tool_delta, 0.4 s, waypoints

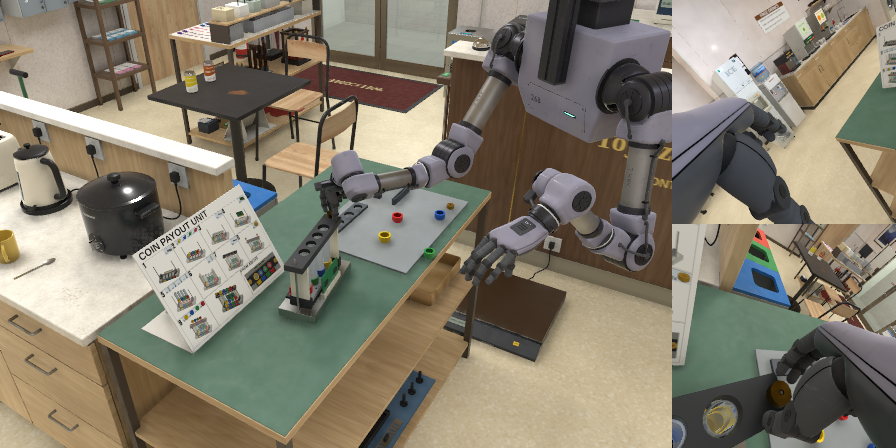R -37 912 1505, 1 100 0, -35 1 94, 41, tips 15 19 124, 23 75 126, 5 75 125, -11 40 66, -27 37 59. L 295 749 987, -32 94 -11, 85 33 41, 96, tips 15 12 123, 26 -105 124, 5 -106 125, -16 -106 122, -40 -102 103. Base. Camera 1116, -1 53 84, 100 3 0

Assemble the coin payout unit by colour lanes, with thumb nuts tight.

R498500483500500464500t500500500i500500500m500500500r500500500l500500500 L500500500 B500500500
